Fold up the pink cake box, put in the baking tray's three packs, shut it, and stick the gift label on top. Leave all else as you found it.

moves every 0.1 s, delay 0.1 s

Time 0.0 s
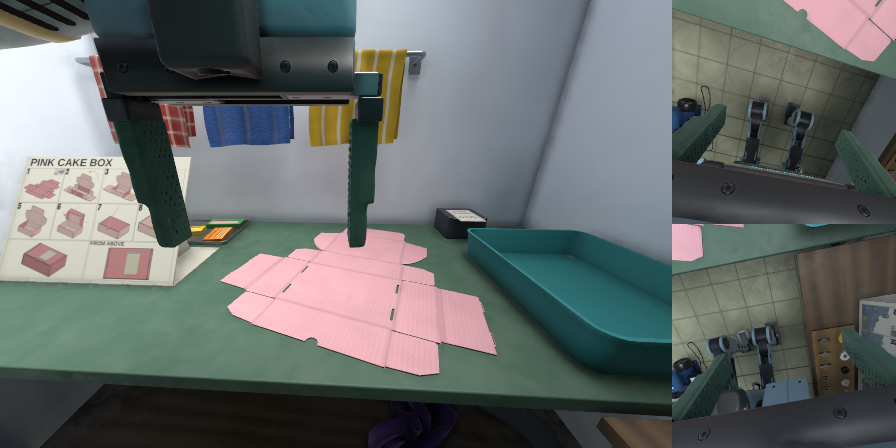C521 R572518272500600501600500501110e619487216 L490518284500600499600500500110e424499270 E500520

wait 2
R500501500 L500501500
Re502495499 Le498497500
Re502492499 Le497495500
Re503490499 L500500500e496493500
Re503490499 L500502501e496493501
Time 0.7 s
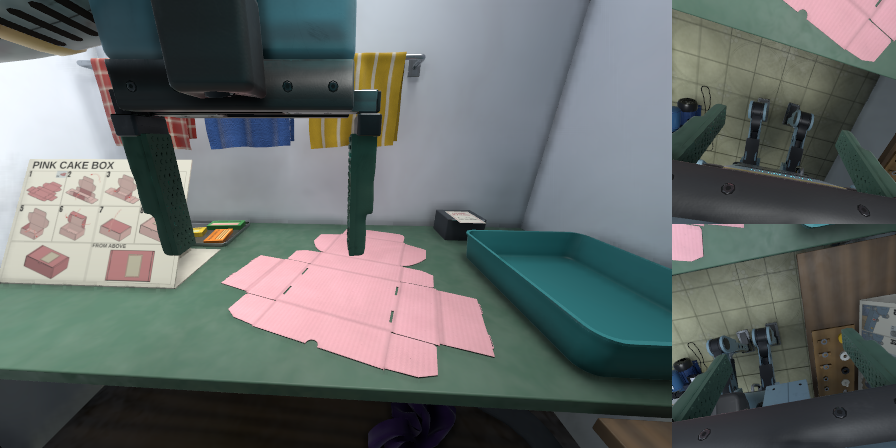C521 R572520273499600501600501501110e620488216 L490520285500600499600500500110e423500270 E500520

R500501501e504487499 L500501501e495491500
Re504486499 Le495490500
Re504485499 Le495489500
Re504484499 Le495489500
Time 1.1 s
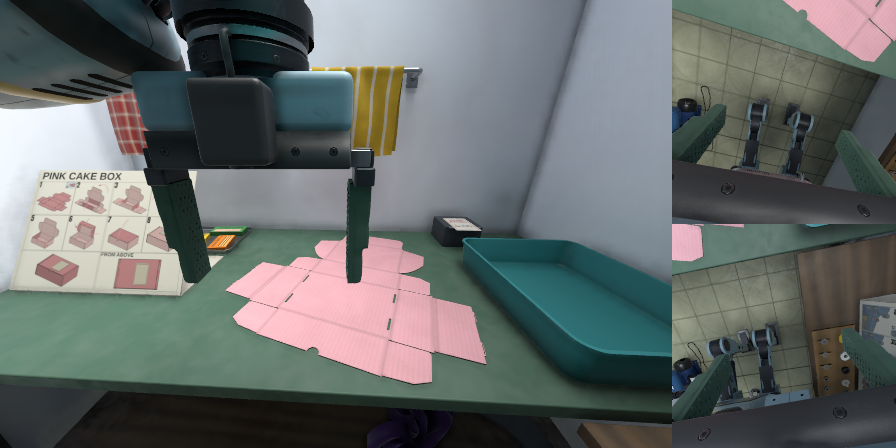C521 R572528276499600501600501501110e621490218 L490528288500600499600500500110e421504273 E500520

R500501500e503483499 Le495488500
Re503483499 Le496489500
Re503484500 Le496489500
Re503484500 Le496489500
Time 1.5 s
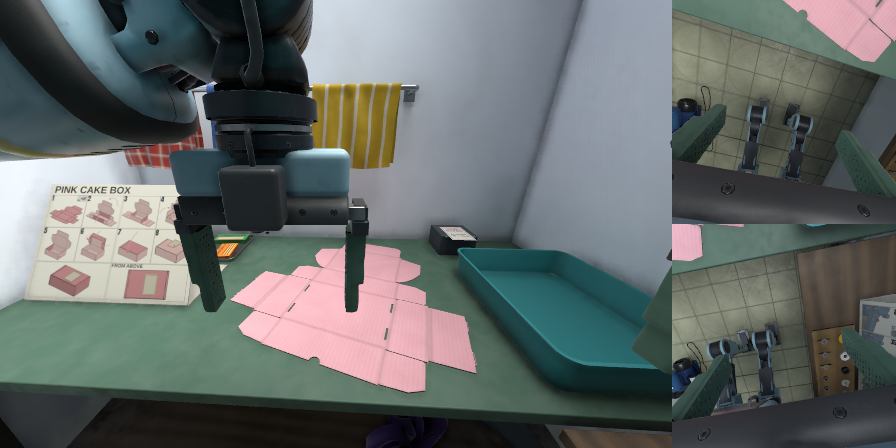C521 R572538279500600501600500501110e623492221 L490538291500600499600500500110e419508276 E500520

Re503483500 L500500501e496489500
R500500499e502483500 Le496488500
Re502483501 Le497488499
Re502484501 L500500500e497488500
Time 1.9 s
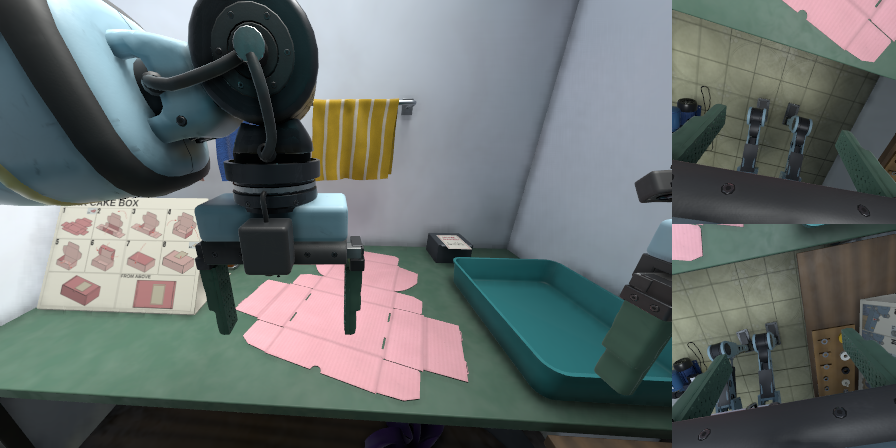C521 R572547282500600501600500501110e624494224 L490547294500600499600500500110e417513279 E500520

Re502484502 Le497489500
R500499500e502484502 Le497488500
Re501485502 Le498489500
Re501488501 L500499500e498492500
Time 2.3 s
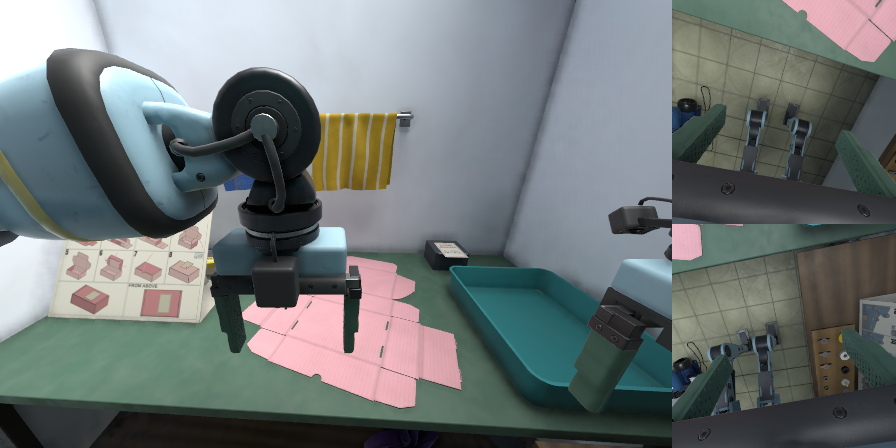C521 R572556284500600501600500501110e625497228 L490556296500600499600500500110e416517281 E500520

Re500491501 Le499494500
Re500493501 Le499495500
R500499500 L500499500
hold
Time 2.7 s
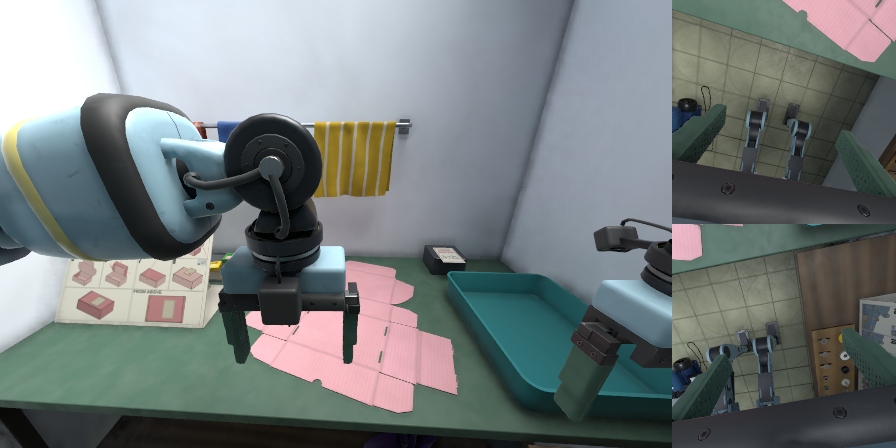C521 R572561286500600501600500501110e625497230 L490561298500600499600500500110e416519283 E500520

hold
hold
hold
B501503497
B504508491
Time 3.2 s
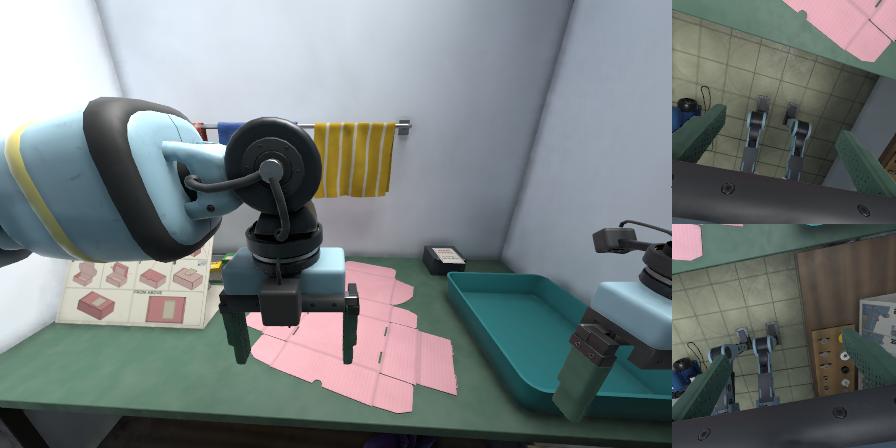C521 R572562286500600501600500501110e625498230 L490561298500600499600500500110e416519283 E500520

B506514485
B508518481
B511522477
B513526472
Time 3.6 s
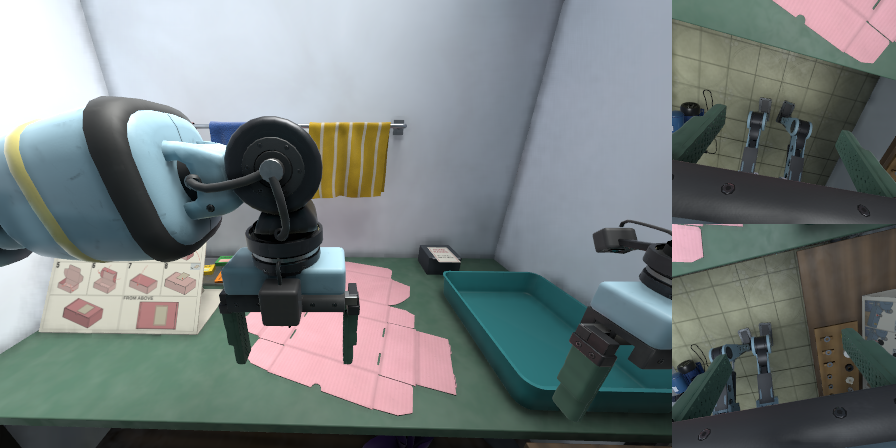C521 R572562286499600501600501501110e625498230 L490561298500600499600500500110e415519283 E500520

B514530468
B515532465
B517534463
B517535461
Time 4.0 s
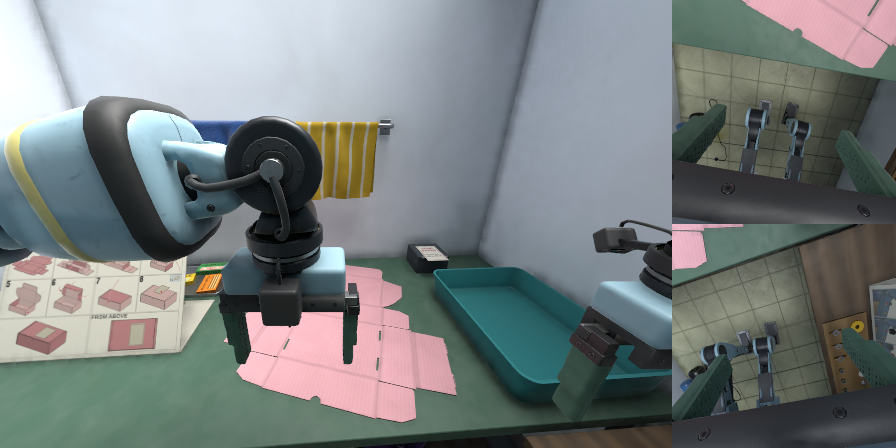C521 R572562286499600501600501501110e625498230 L490561298500600499600500500110e416519283 E500520

B518536461
B518537461
B518536461
B517535462
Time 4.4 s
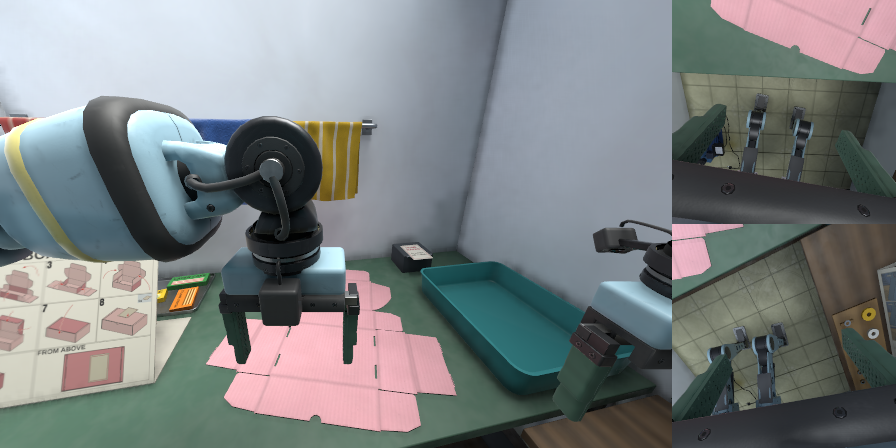C521 R572562286499600501600501501110e625498230 L490561298500600499600500500110e415519283 E500520

B516533464
B514530467
B512526471
B511523475
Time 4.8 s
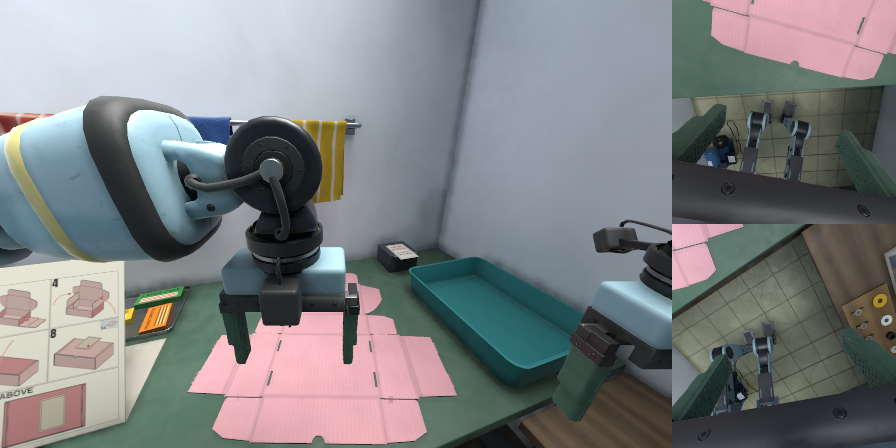C521 R572561286500600501600500501110e625498230 L490561298500600499600500500110e416519283 E500520

B509519480
B507515485
B504510490
B502504495
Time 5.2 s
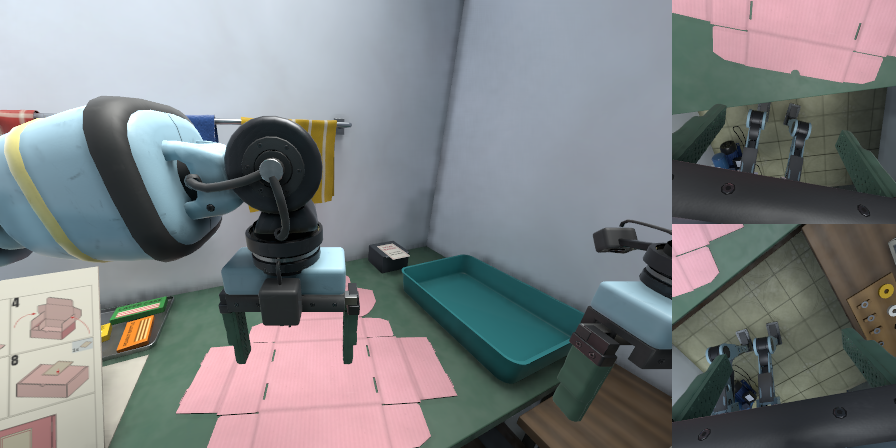C521 R572561286500600501600500501110e625497229 L490561298500600499600500500110e416519282 E500520

R501500499
hold
hold
hold
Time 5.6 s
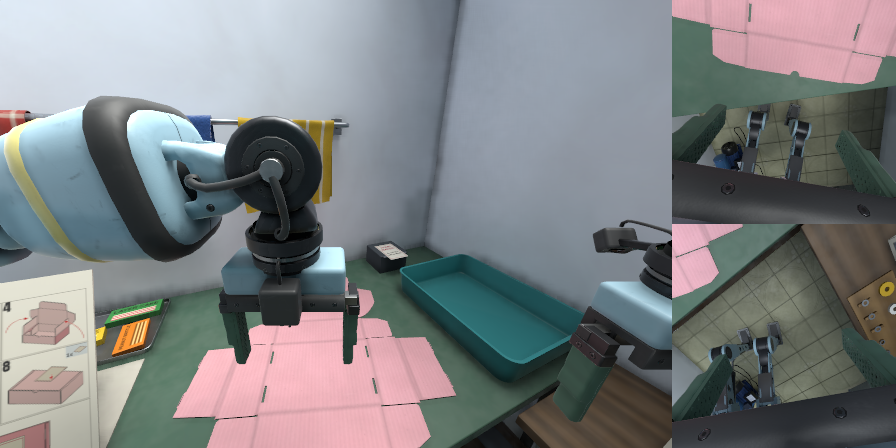C521 R572562286499600501600501501110e625498230 L490561298500600499600500500110e415519283 E500520

hold
hold
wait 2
L502500499499499499500
L504501497498498497500
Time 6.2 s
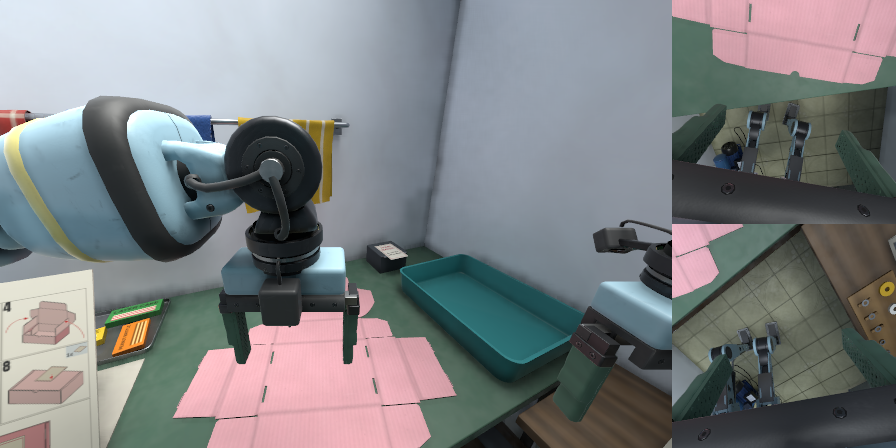C521 R572562286499600501600501501110e625498230 L490561298500600499600500500110e416519283 E500520

L507501495497497495500
L509501493496496494500e497500499
L512500491495494492500e497500499
L514499489493492491500e496503500
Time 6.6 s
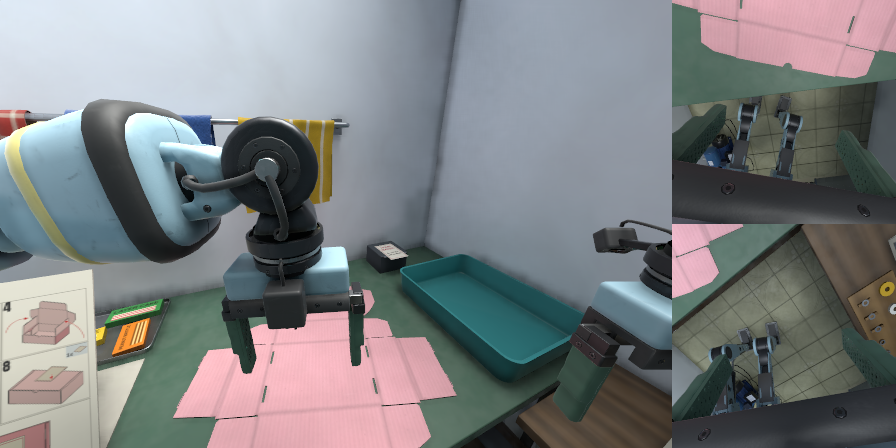C521 R572562286500600501600500501110e625498230 L493562296507600495600494505110e415520283 E500520

L516498487491491489500e495504500
L518497486490490488500e494505500
L520494484488488487500e494505500
L522491483486487486500e493506500
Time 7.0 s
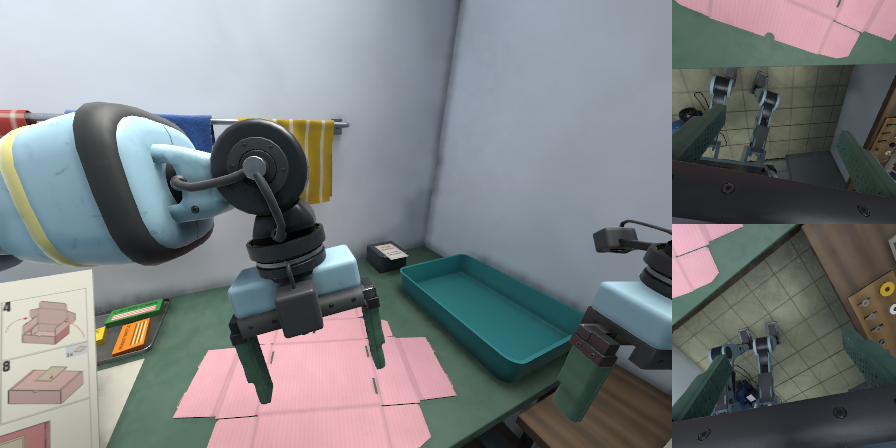C521 R572562286499600501600501501110e625498230 L500561290523596485596480520110e413521283 E500520

L524488483484485485500e492507500
L524484483481484485500e493507500
L524479484479483485500e491507499
L524475486476481484500e490508499
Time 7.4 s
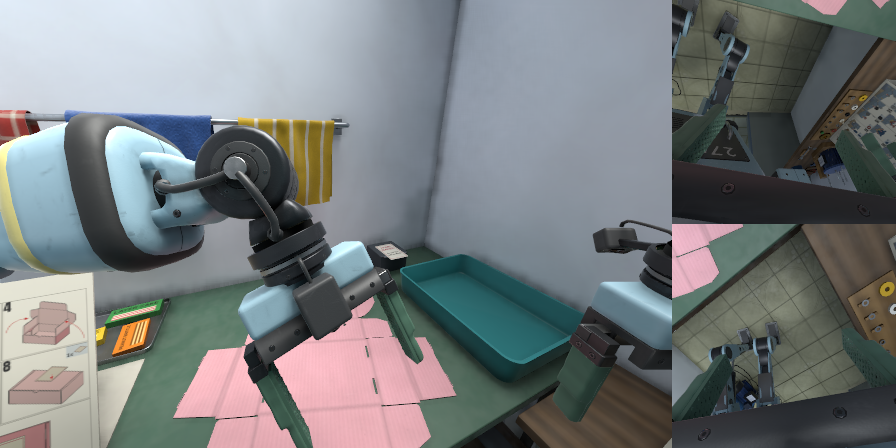C521 R572562286499600501600501501110e625498230 L510556283547583471583469546110e410524283 E500520

L523470488473480484500e490509499
L521466492471480485500e489510499
L519464497468479486500e489511499
L516460502465478486500e488508497
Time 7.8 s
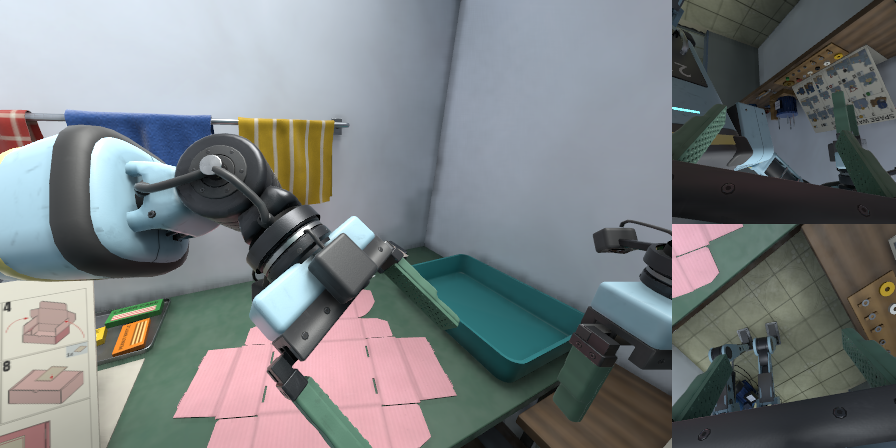C521 R572562286499600501600501501110e625498230 L520543278573556462558478579110e406527282 E500520

L513459508463479486500e487510497
L508459515461479486500e488510497
L504460522458479486500
L499463529456480486500
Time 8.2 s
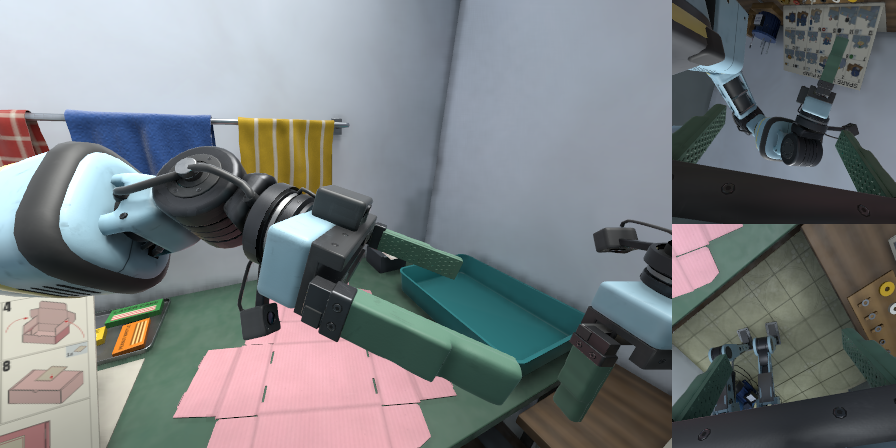C521 R572561286499600501600501501110e625498230 L526526282593519469528518594110e401531281 E500520

L495468535455481487500
L490473541454481487500
L485481544453481486500
L480490547452481486500
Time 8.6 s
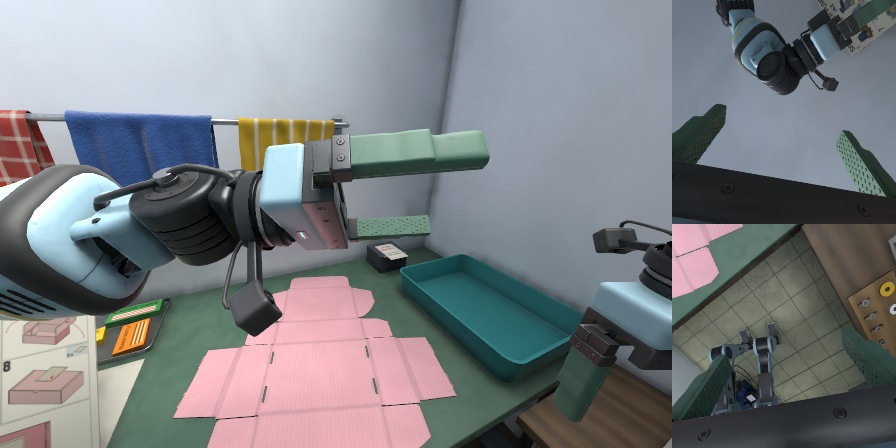C521 R572562286499600501600501501110e625498230 L524511296599488496511572568110e396535279 E500520

L476499549452482486500
L472507549453482485500
L469516547454481485500
L467525543455481486500e489507494
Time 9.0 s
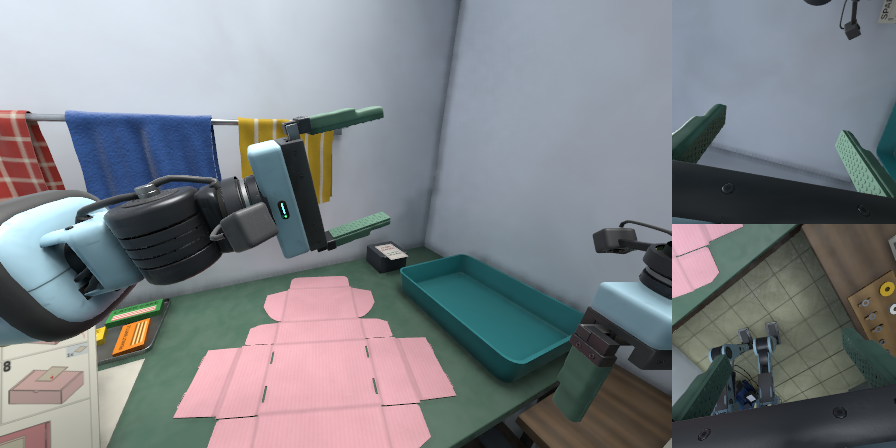C521 R572562286499600501600501501110e625498230 L513511317591479537520598508110e391540277 E500520

L464533538456481486500e489505493
L463539532457480486500e489506493
L462546526458479487500
L461547517461479488500
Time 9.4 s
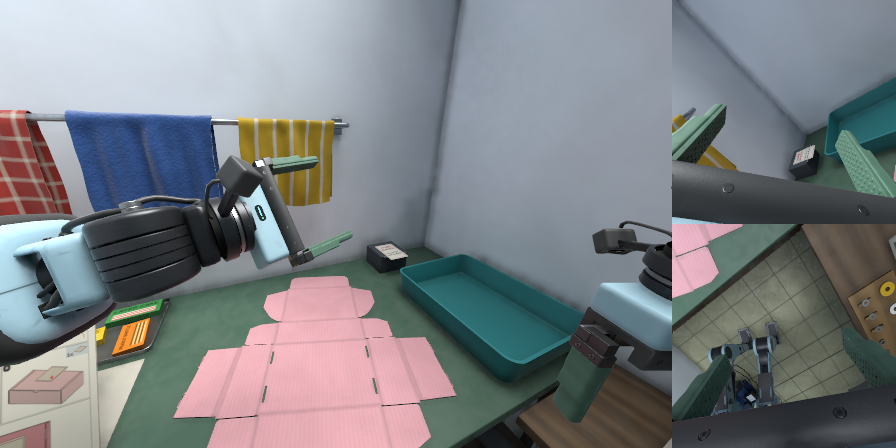C521 R572562286499600501600500501110e625498230 L498524334572498569545577456110e386543274 E500520

L461550510463478489500
L462550503465478491500
L462549496467478492500
L463548490469478494500
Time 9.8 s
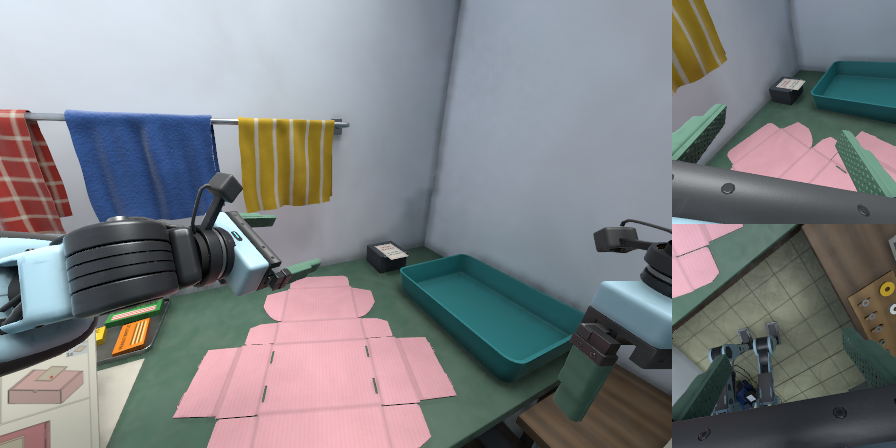C521 R572561286499600501600501501110e625497230 L481545338549531581573537442110e383547271 E500520

L464545486472478495500
L466541482474479497500
L468537479476480498500
L470532477478481500500
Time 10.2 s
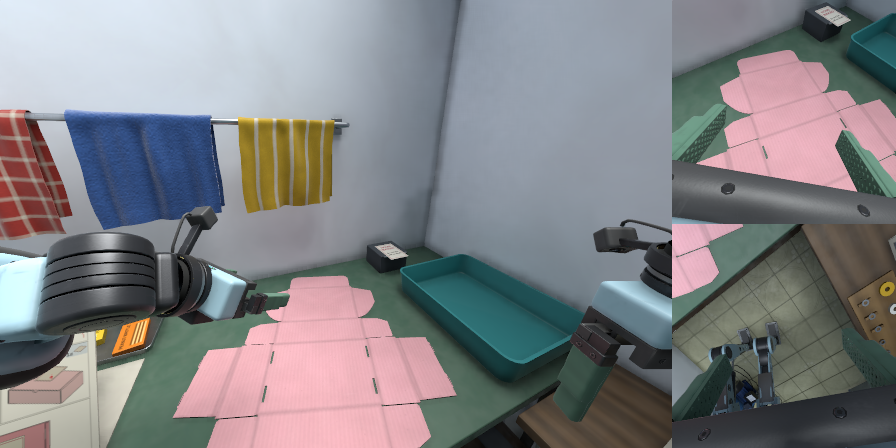C521 R572561286499600501600501501110e625497230 L465565332527562574591508460110e379550268 E500520

L472527476481483501500
L474523476483484501500
L477520477485485502500
L479517478487487503500
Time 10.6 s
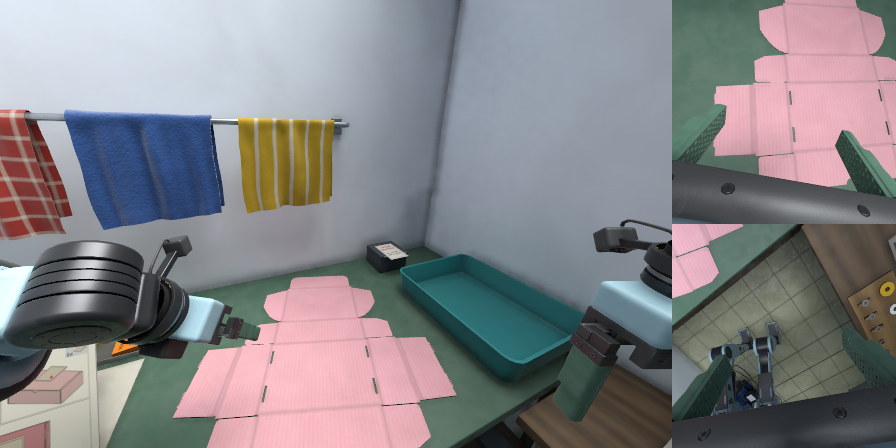C521 R572561286499600501600501501110e625498230 L453577321509581558599500484110e377551265 E500520

L482514480489489503500
L484511483490490503500
L487508485492492502500
L490506488494494502500e499505499
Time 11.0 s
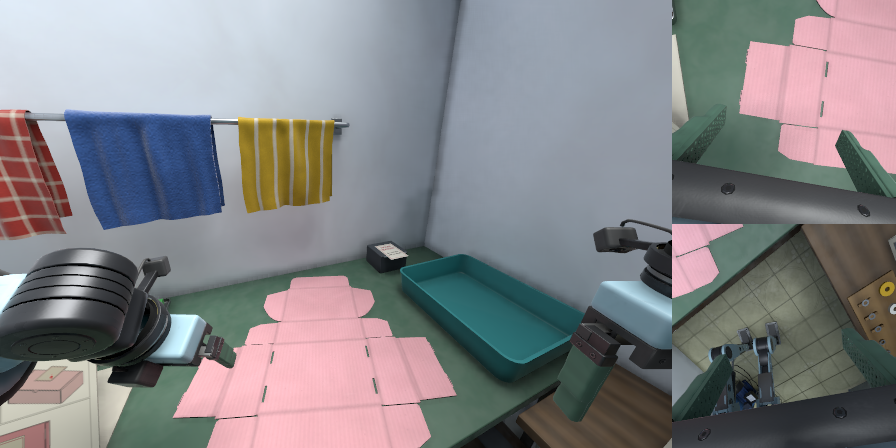C521 R572561286499600501600501501110e625498230 L445583313497590544600502502110e375551264 E500520

L493504492496496502500
L496502495497497501500
hold
L499500500
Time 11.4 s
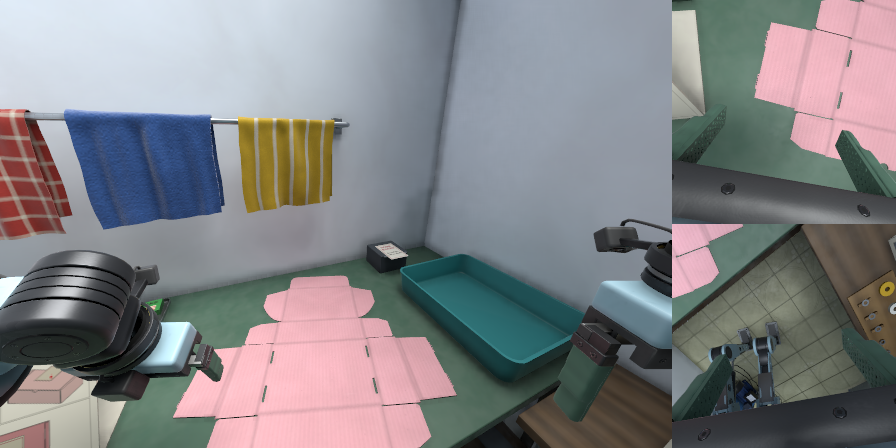C521 R572561285499600501600501501110e625497229 L442585308492593537599505509110e375552263 E500520

hold
L500500500
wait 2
R502500500500501500500
R506499501501502501500
R509498502502503501500
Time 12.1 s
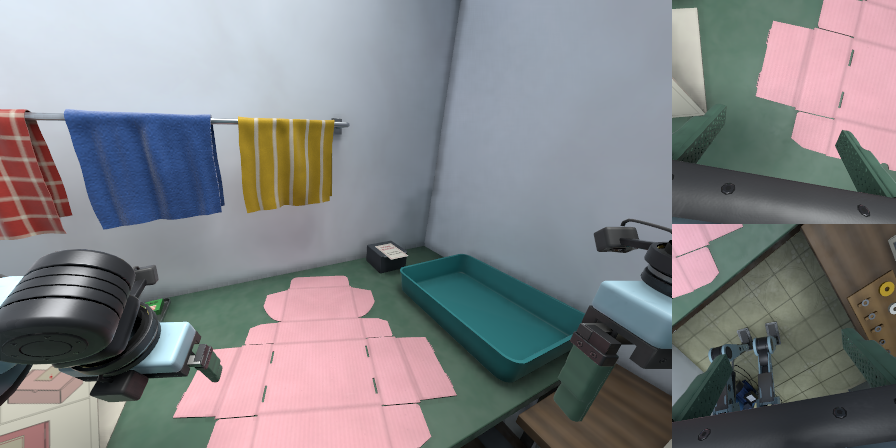C521 R572561286500600501600500500110e625498229 L441585308492593537599505509110e375552263 E500520

R513498502502504501500
R516498503502505502500
R519498503503506502500
R522499503503507503500
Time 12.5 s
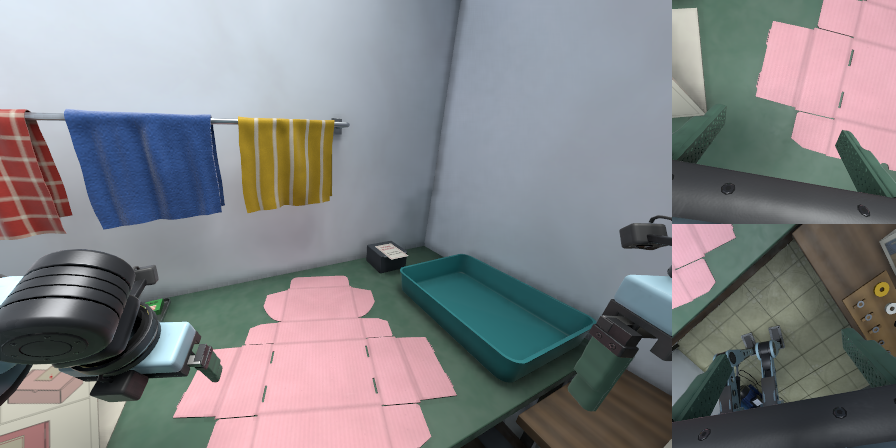C521 R577560287497600504600503494110e629501226 L441585308492593537599505509110e375552263 E500520

R524500503503507503500e515516485
R526502502503508504500e514518485
R526504502503509504500
R526507502503509505500
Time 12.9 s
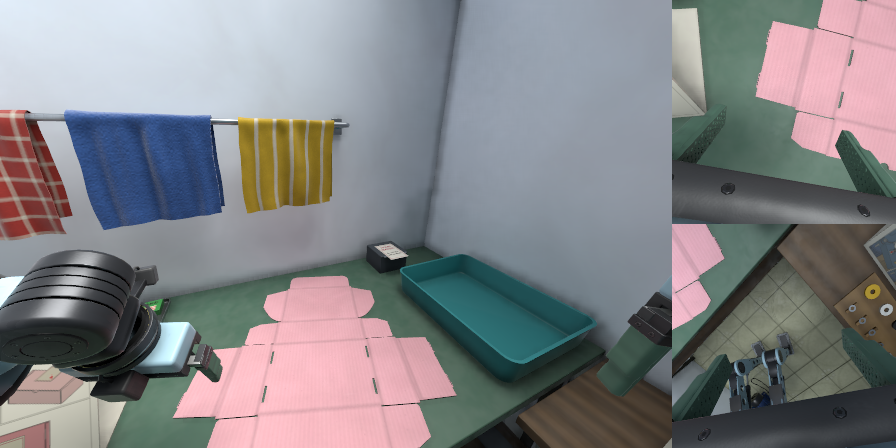C521 R588561288493599509598509484110e636509220 L441585308492593537599505509110e375552263 E500520

R526510502502508506500
R525513502502508506500
R521516503501507506500
R517520505501506506500
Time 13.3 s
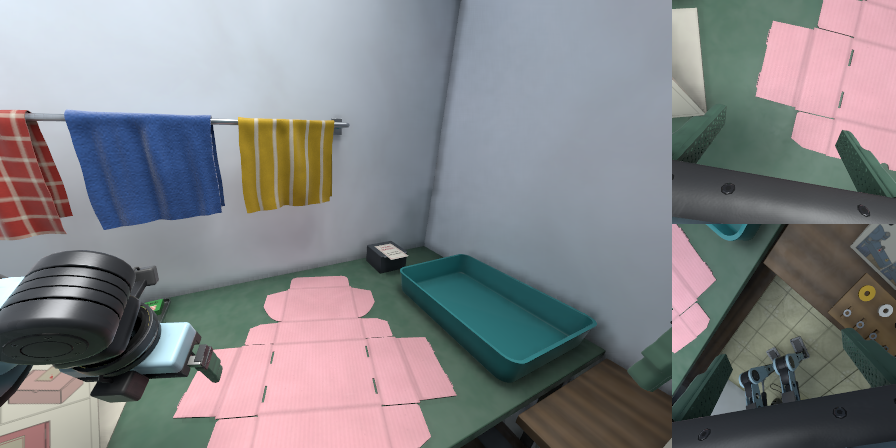C521 R599565289485598514594518472110e643524214 L441585308492593537599505509110e375552263 E500520

R513523507500505507500
R507525509500504507500e507542507
R500527511499503506500e504545514
R493527514499501506500e502547520
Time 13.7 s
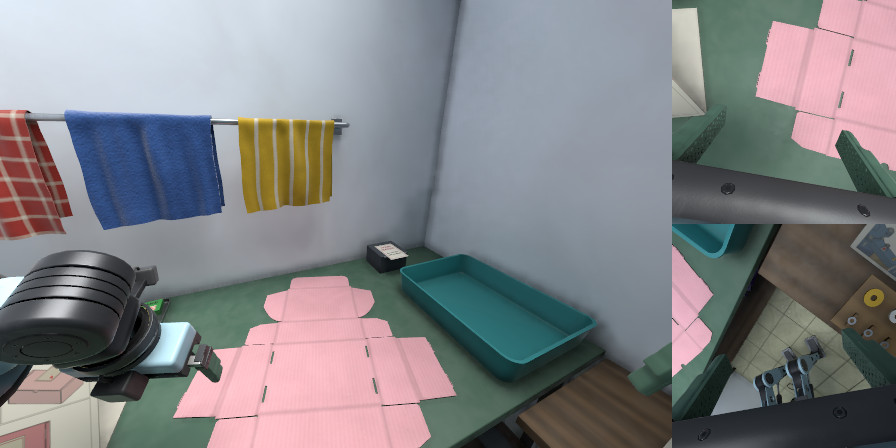C521 R605574292476596516589529465110e648542215 L441585308492593537599505509110e375552263 E500520

R487528516499499506500e497545524
R479525519499497504500e493539531
R472524521499495503500e489537536
R466519523499493501500e485533541
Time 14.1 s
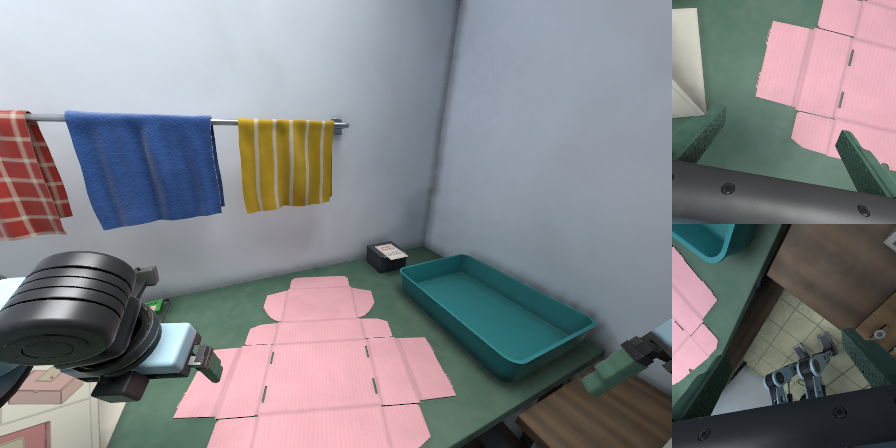C521 R599586299468594514587535465110e647562226 L441585308492593537599505509110e375552263 E500520

R461516524499492500500e481528544
R458512525501492499500e477521546
R455508525502492498500e474517545
R454505527502492497500e471510546
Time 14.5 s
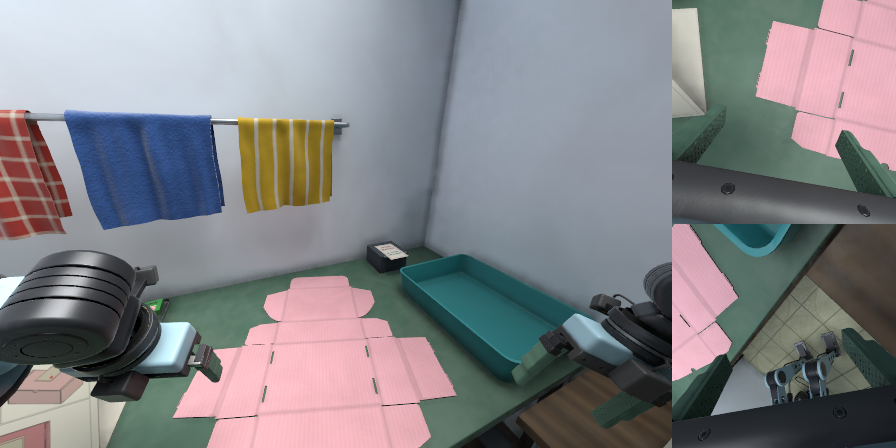C521 R583593309466594509590535475110e639574244 L441585308492593537599505509110e375552263 E500520

R453503529503493496500e468504546
R453501529504494496500e467502542
R454499528505495496500e465500539
R454497527506496496500e464497536
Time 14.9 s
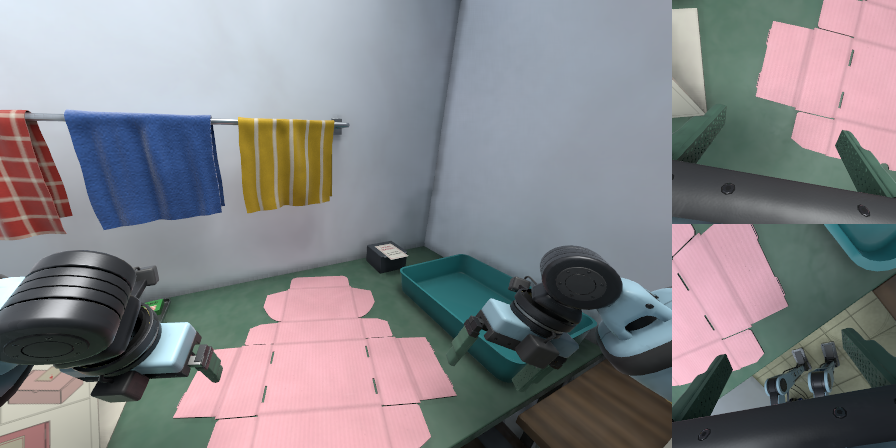C521 R563594321470595509594531486110e625577264 L441585308492593537599505509110e375552263 E500520

R454495524506496495500e464493533
R455494521506496494500e464489530
R457493518507496494500e463488527
R459491516507496493500e465487523
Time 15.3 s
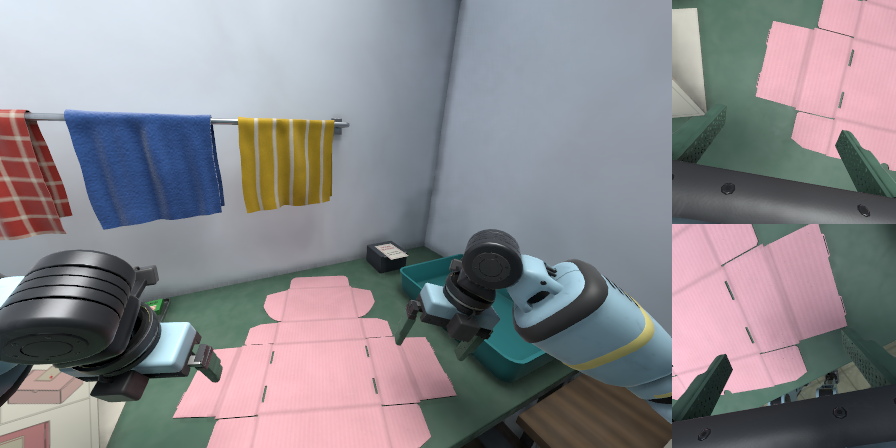C521 R543592332477596515597524494110e609574279 L441585308492593537599505509110e375552263 E500520

R462491513507496493500e466486520
R464491511507496494500e469486516
R468491509507497494500e472486513
R471491507507497494500e473487511
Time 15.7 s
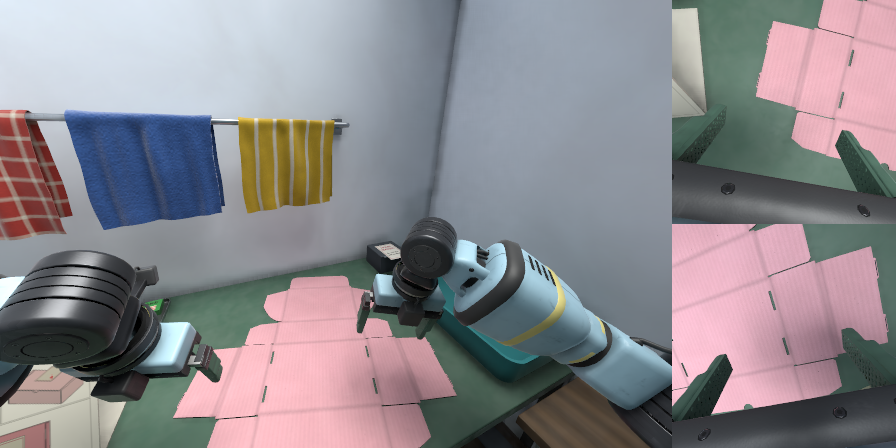C521 R526589337486596523599514502110e594568288 L441585308492593537599505509110e375552263 E500520

R474491506507497494500e476488509
R477492505506498495500e479489507
R481493503505498496500e483490505
R485494502504498497500
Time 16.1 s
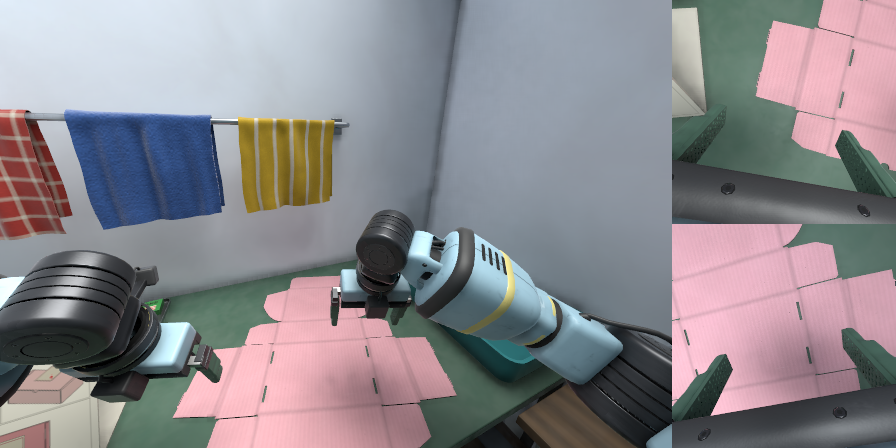C521 R514585340493594532600505507110e583562292 L441585308492593537599505509110e375552263 E500520

R488495502504499497500
R492497502
R495498501501500499500
hold
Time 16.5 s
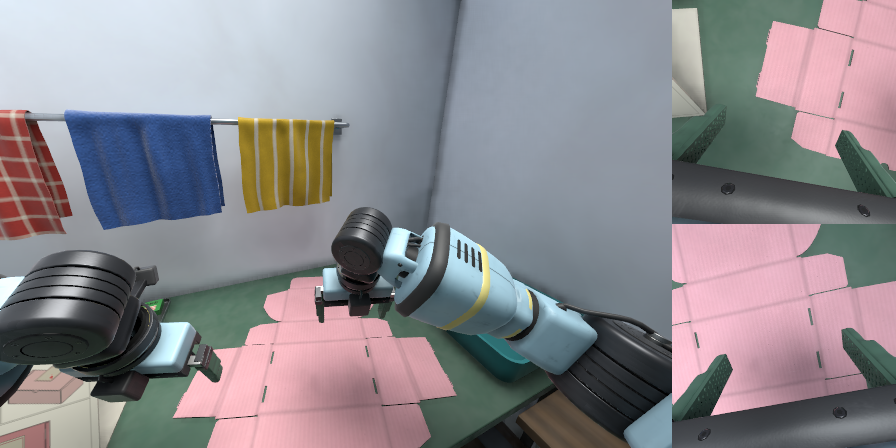C521 R509583341496593537600500509110e577559293 L441585308492593537599505509110e375552263 E500520

hold
hold
E502507
E509529
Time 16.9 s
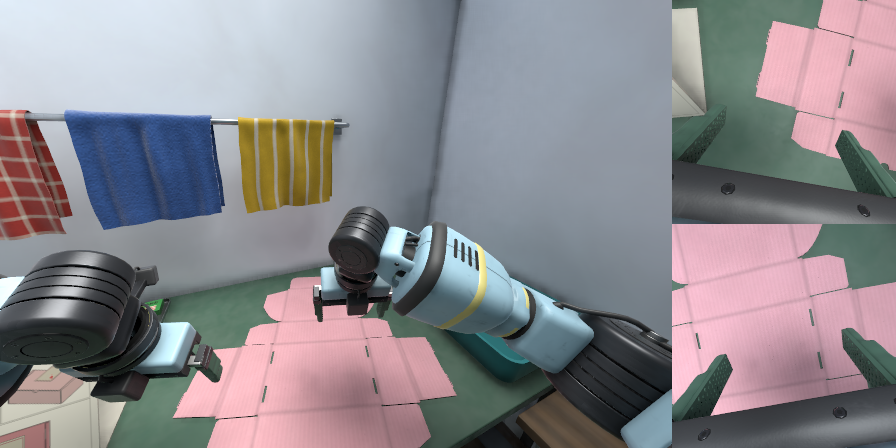C521 R508583341497593537600500509110e577559293 L441585308492593537599505509110e375552263 E500520

E518558
E525580
E526583
E520564
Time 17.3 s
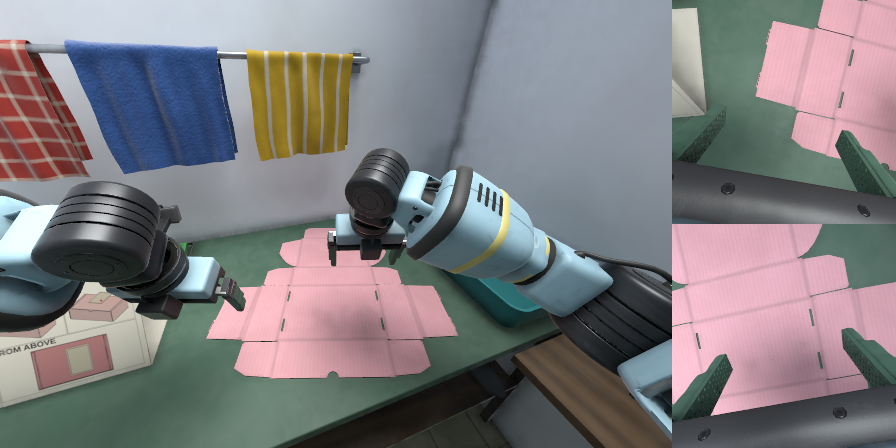C535 R517577341499593537600500501110e582554288 L448580314495593537600505502110e378546273 E504534

hold
hold
hold
hold
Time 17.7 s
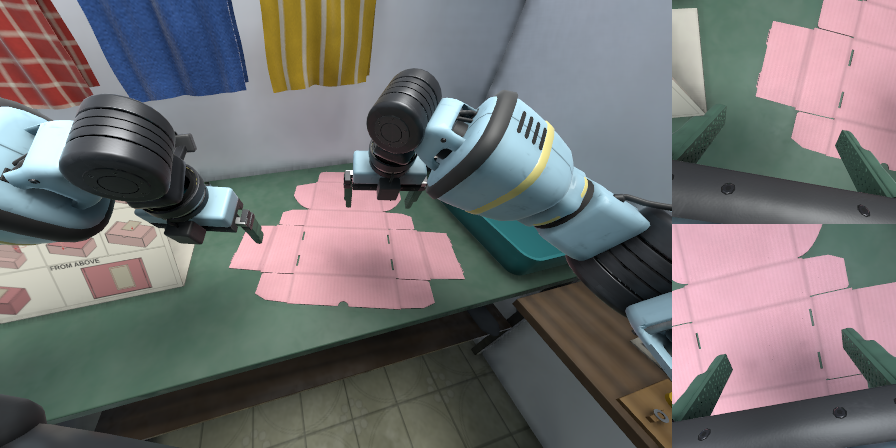C544 R523573342501593537600500496110e585550286 L452576318497593537600505497110e381543281 E507544

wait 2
L500502500500500500460
L501513500500500500460
R500502500500500500490 L501525500500501500460
R501516500 L501531501500501500460
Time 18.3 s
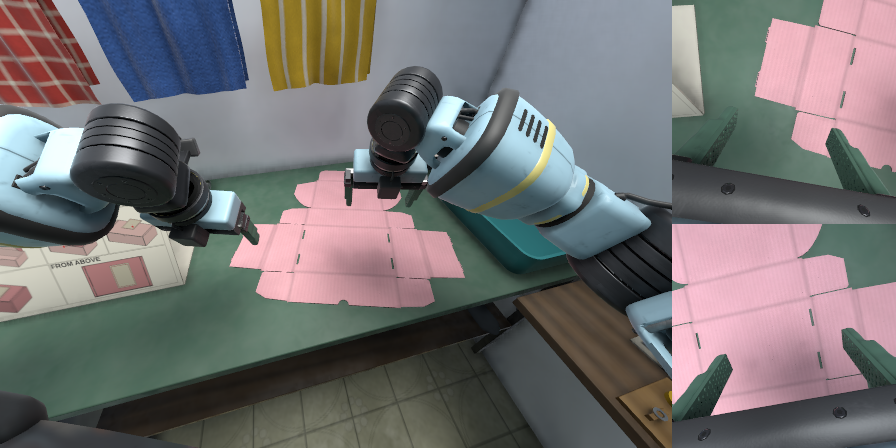C545 R523573342501593537600500496110e585550286 L453580318497593537600505496082e381544282 E507544

R502530500500500500487 L501531501500500500460
R503537500 L502531500500500500460
R503537500501500500490 L502530500500501500460
R502537500e507518494 L502530501500501500469
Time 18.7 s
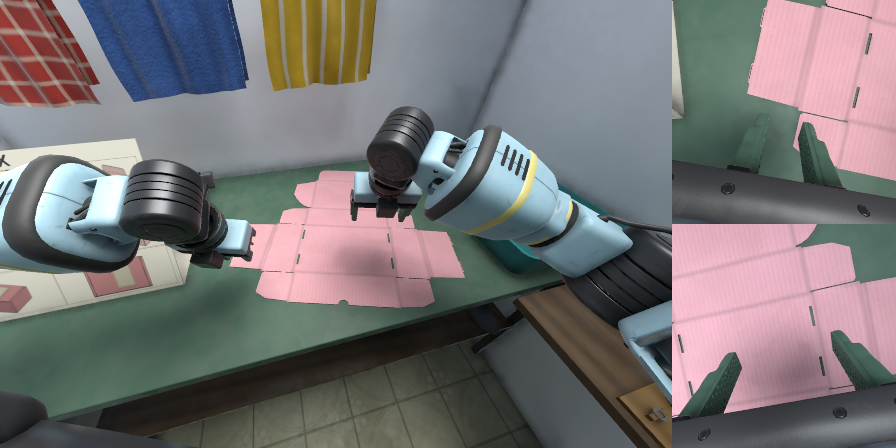C545 R524586342502593537600500496083e586556284 L453593318497593537600505496024e380550281 E507544

R503537500500500500490e506516494 L502530501
R503537500e504518494 L502531500
R503536499500501500500e503518494 L501530500
R502526500 L502523500
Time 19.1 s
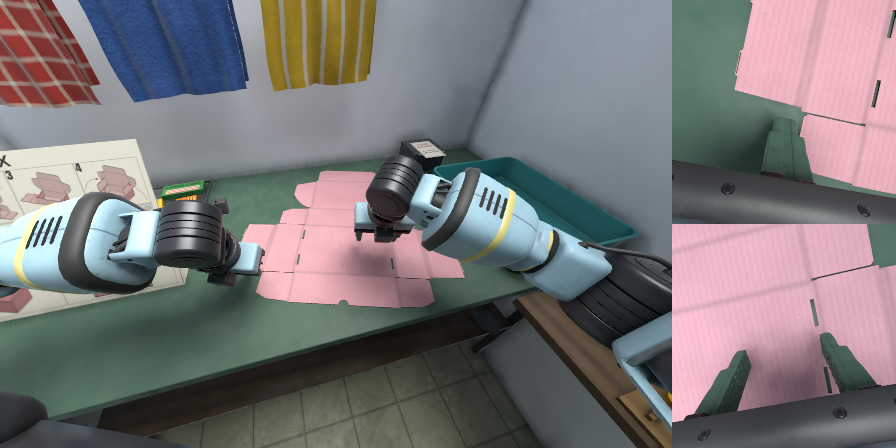C545 R525602342502593538600500496070e589564282 L454606318497593537600505495000e380556280 E507544

R500516500 L504514500
R500512500 L509507500
R500511500 L515507499500501500500e512503510
R500511500 L515507499
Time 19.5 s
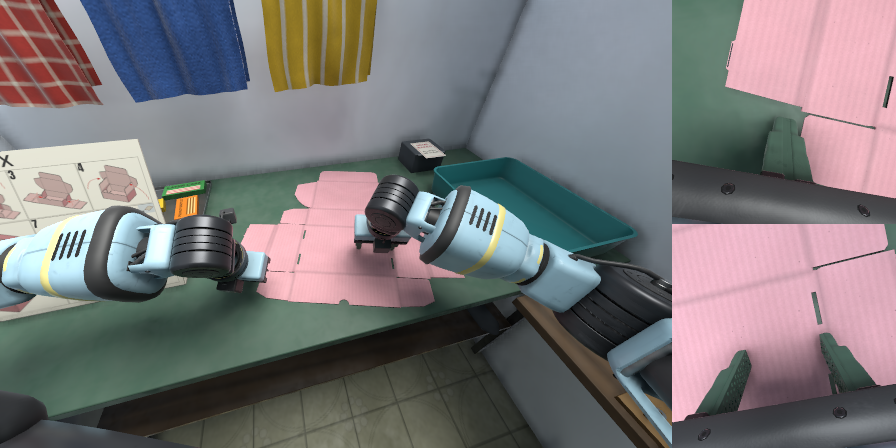C544 R526608343502592539600500495069e589568281 L456611319496592538600506496000e382560281 E507544

hold
hold
L506499501499500500500
L507490501499500502500
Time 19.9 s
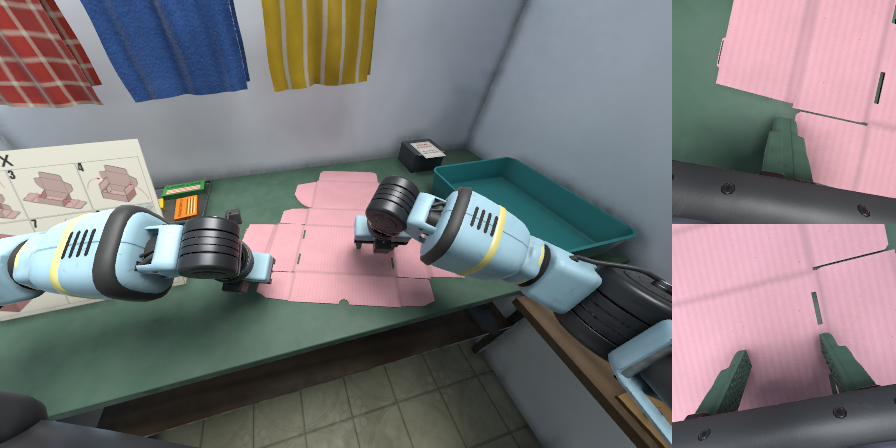C544 R525608343501592539600501495069e590569281 L457611319495592538600507495000e384559283 E507544

L510481501500501503500
L512477501501501503500
L516476501
L520477501
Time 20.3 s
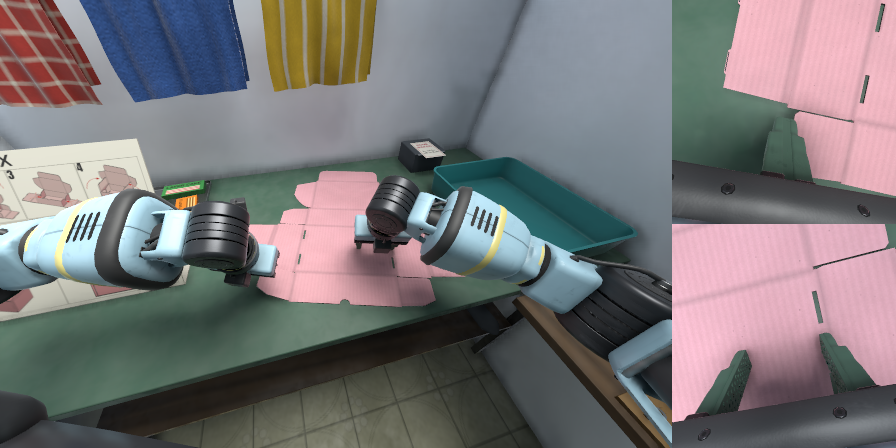C544 R525608342501592539600501495069e590569281 L460601318489592538599514495000e390556288 E507544

L525481500500501494500
L529487500499501489500e508497506
L533495500499501486500e506502504
L533501500499500485500e507507503
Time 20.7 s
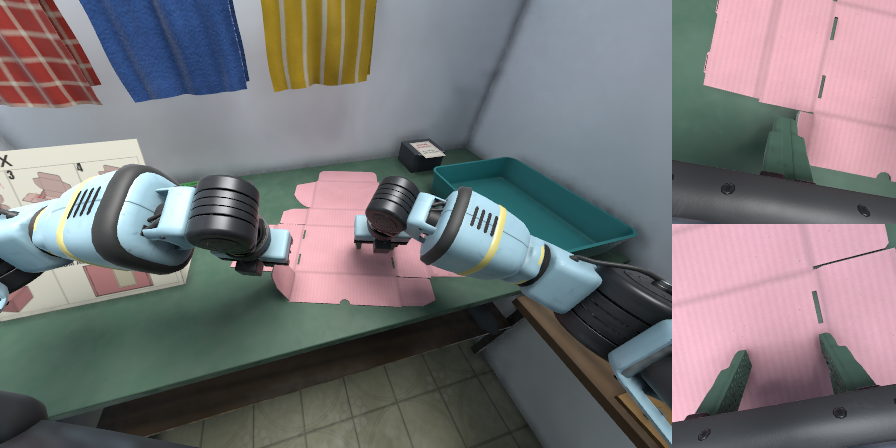C544 R525608342501592539600501495069e589569281 L470595318498593537600504495000e394554291 E507544

L531507499499500485500e505512501
L529512499499500485500e503515499
L526517500499500485500
L522522500499501484500
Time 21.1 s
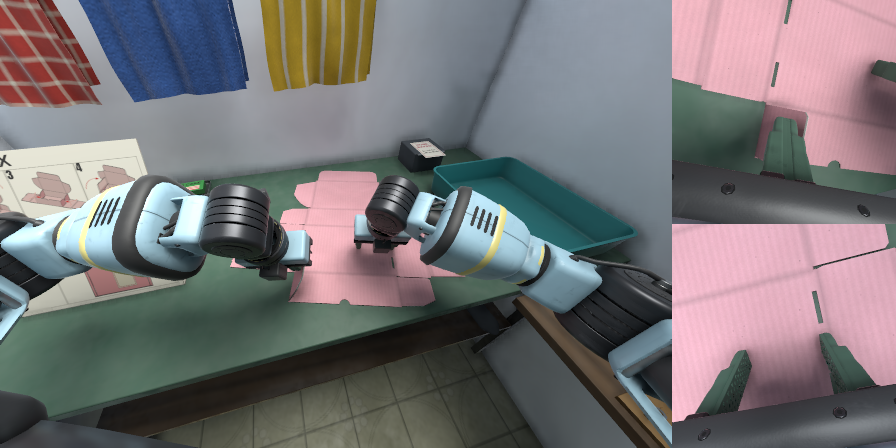C544 R525608342501592539600501495069e589568281 L483598317518591537598482495000e396558292 E507544

L516526500499501484500
L510524500500500486500
L502504501500500498500
L495480501501500512500
